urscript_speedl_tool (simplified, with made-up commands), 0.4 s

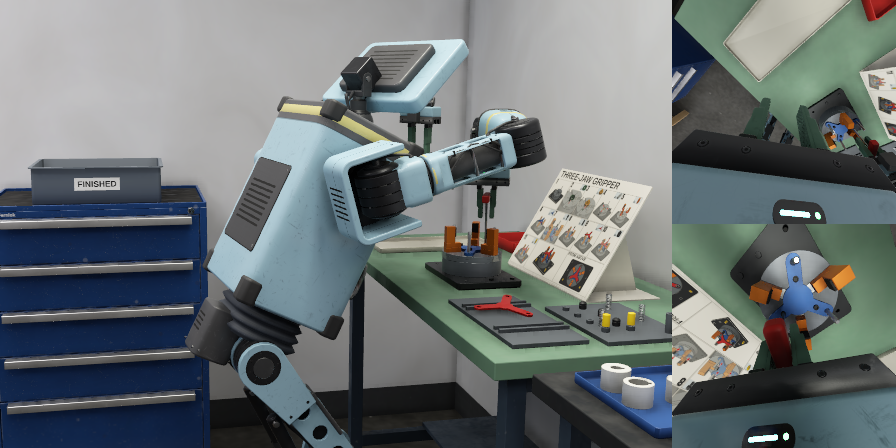R 385 320 2088, 0 100 0, -97 0 25, 17. L 240 180 2375, 0 100 0, 78 0 -63, 38. Base. Camera 487, 0 17 99, 100 -1 0

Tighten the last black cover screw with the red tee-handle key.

right: speedl(in_tool([-0.004, -0.002, 0.000, 0.02, -0.01, 2.22]), a=5)
right: rq_move(237)
left: speedl(in_tool([0.000, 0.000, 0.000, 0.00, 0.00, 0.00]), a=5)
left: rq_move(166)
set_base([0.000, 0.000, 0.000])
